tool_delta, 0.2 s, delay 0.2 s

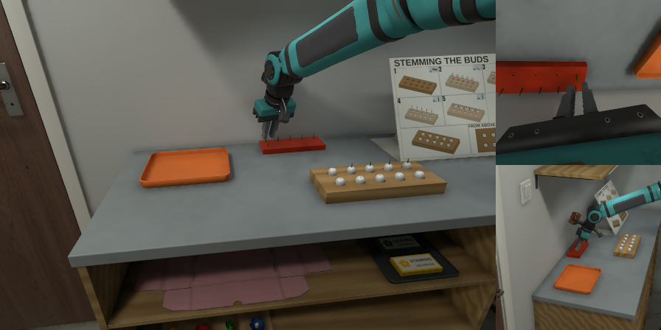R 53 305 856, -16 91 38, -92 0 -39, 14. Camera 1155, -1 43 90, 100 3 0

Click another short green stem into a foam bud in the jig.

R507500516
